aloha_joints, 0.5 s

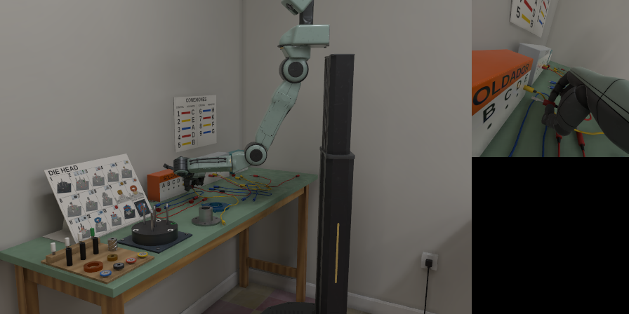R joints -6 19 68 -58 -104 124, 571 -160 49, 14 -46 -88, -48 -81 34, 0, tips 23 41 129, 25 67 130, 8 54 76, -13 52 67. Torso joints 778. Base. Camera 193 1939 586, 7 -98 -18, -100 -7 0
[-0.101, 0.323, 1.194, -1.018, -1.809, 2.166, 0.00, 0.023, 0.041, 0.129, 0.025, 0.067, 0.130, 0.008, 0.054, 0.076, -0.013, 0.052, 0.067, 0.778, 0.000, 0.000, 0.000]

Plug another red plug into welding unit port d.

[-0.070, 0.396, 1.075, -1.006, -1.758, 2.171, 0.00, 0.025, 0.049, 0.125, 0.027, 0.059, 0.126, 0.008, 0.054, 0.076, -0.013, 0.052, 0.067, 0.778, 0.000, 0.000, 0.000]
